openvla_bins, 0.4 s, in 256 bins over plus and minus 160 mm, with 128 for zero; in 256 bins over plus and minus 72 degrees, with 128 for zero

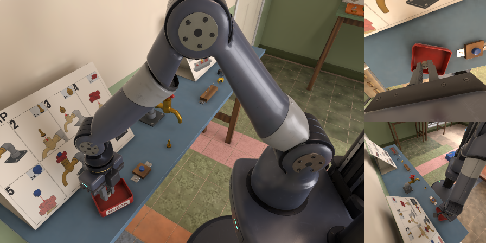R -210 200 714, -6 75 66, 50 -55 67, 16. Camera 686, 6 -75 -66

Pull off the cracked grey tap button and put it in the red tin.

126 144 144 128 128 128 1
